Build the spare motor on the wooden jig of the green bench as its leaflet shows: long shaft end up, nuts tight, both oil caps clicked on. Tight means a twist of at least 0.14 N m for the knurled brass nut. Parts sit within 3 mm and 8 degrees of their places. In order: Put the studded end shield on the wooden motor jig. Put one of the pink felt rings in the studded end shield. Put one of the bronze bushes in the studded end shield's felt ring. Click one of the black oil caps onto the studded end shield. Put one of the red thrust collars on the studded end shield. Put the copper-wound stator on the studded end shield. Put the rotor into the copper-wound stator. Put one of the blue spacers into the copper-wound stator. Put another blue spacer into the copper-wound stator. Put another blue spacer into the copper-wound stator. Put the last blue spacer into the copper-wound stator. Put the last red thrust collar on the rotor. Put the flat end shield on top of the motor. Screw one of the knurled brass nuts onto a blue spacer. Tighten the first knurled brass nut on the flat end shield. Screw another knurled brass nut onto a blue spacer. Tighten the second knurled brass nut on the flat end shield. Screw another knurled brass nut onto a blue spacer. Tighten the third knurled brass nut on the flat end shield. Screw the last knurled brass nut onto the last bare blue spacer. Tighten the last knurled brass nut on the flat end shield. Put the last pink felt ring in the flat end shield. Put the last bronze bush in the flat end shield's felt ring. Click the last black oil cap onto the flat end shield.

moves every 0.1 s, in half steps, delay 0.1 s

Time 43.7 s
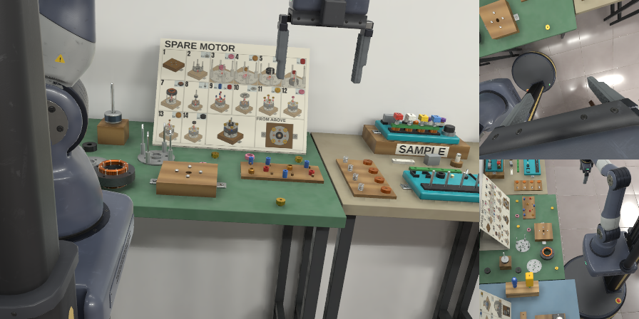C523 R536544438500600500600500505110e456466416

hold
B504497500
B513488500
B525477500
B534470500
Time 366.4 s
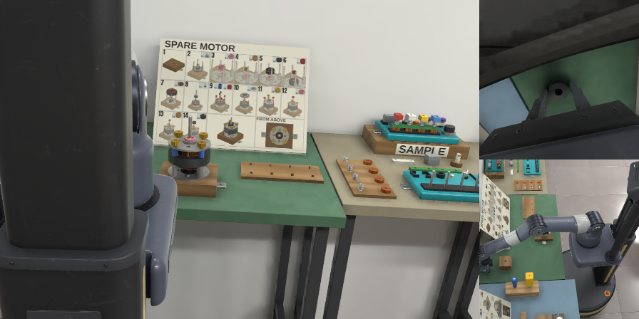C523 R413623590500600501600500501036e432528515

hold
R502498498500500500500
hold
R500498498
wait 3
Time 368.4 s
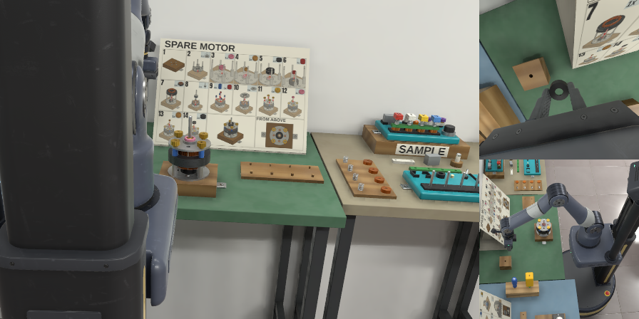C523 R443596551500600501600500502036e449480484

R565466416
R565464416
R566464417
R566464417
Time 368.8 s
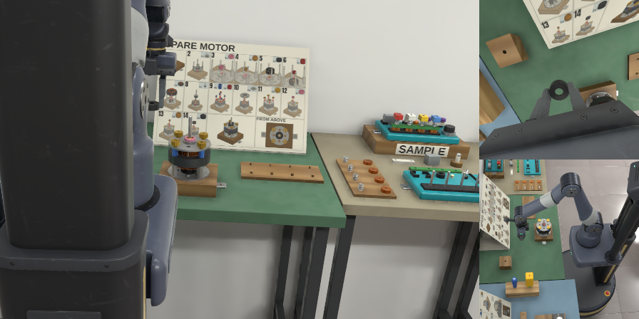C523 R457588533499600501600501502036e455471467

R566466417
R567466415
R566466419
R561470424
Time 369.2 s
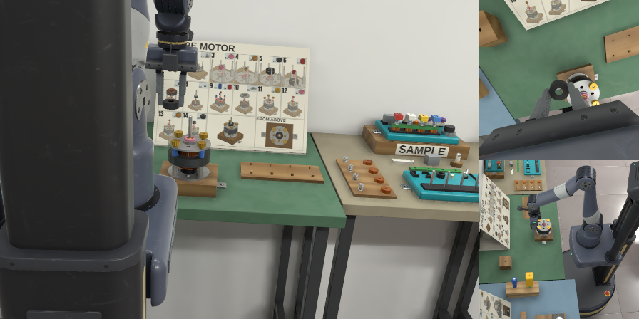C523 R471581514499600501600501502036e458466449

R555478433
R537498456
R520516479
R507516493
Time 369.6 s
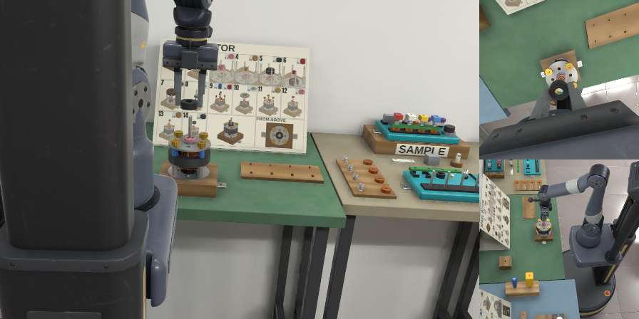C523 R480579502500600501600500502036e457464442

hold
hold
hold
hold
R500500502
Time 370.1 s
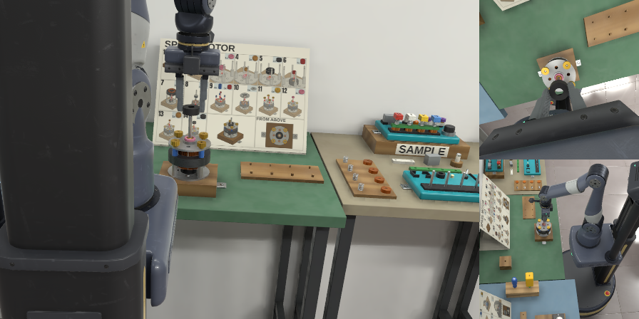C523 R481580501500600500600500502036e458464442

hold
hold
hold
R500512500
R500526500
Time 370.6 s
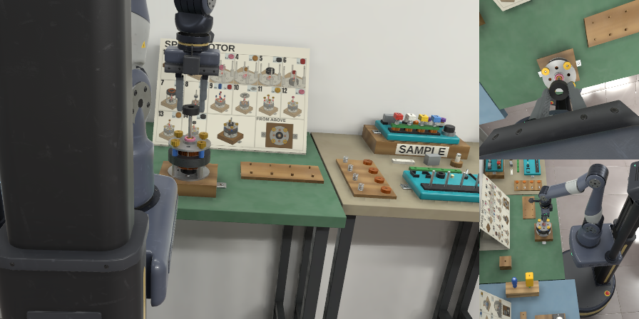C523 R481581501500600501600500502036e458465443

R500542500
R500550500
R500542500
R500528498
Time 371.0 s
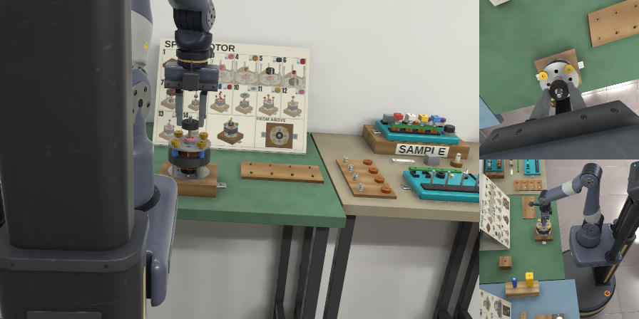C523 R480590502500600500600500502036e460466449

R500514498
hold
hold
hold
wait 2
